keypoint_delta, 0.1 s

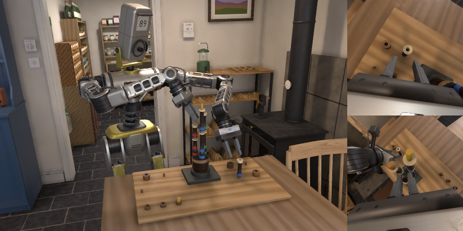R 78 365 1075, 50 85 -17, -32 0 -95, 14. L 251 544 1078, 24 85 -47, -89 0 -46, 42. Base. Camera 658, -1 31 95, 100 4 0

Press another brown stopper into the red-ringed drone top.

R500509500494502487503502514 L500500500
